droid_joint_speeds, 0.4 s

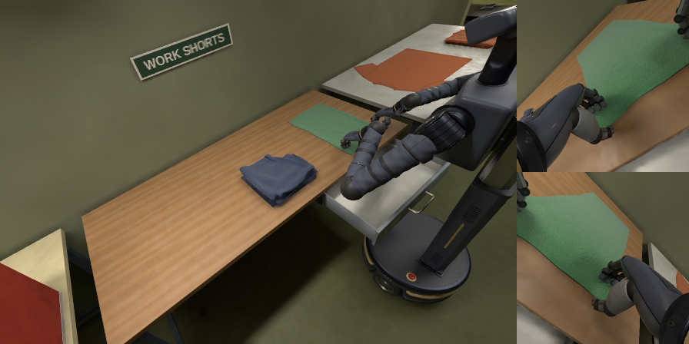R joints 43 50 -71 132 18 -80 71, 440 -140 152, 7 1 -100, 99 11 7, 40, tips 15 20 124, 21 74 125, 4 74 125, -13 75 122, -27 77 109. L joints 31 36 -59 130 10 -90 61, 437 97 152, 7 -1 -100, -99 10 -7, 40, tips 15 -19 124, 21 -75 125, 4 -75 125, -12 -75 121, -27 -77 110. Torso joints 655. Base. Camera -119 998 1013, 63 -35 -69, -61 -78 -16

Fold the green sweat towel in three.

[-0.03, 0.00, -0.01, -0.03, -0.04, 0.03, 0.00, 0.59, 0.000, 0.000, 0.000, 0.000, 0.000, 0.000, 0.000, 0.000, 0.000, 0.000, 0.000, 0.000, 0.000, 0.000, 0.000, -0.03, 0.00, -0.02, -0.03, -0.03, 0.04, 0.00, 0.58, 0.000, 0.000, 0.000, 0.000, 0.000, 0.000, 0.000, 0.000, 0.000, 0.000, 0.000, 0.000, 0.000, 0.000, 0.000, 0.000, 0.000, 0.000, 0.000]
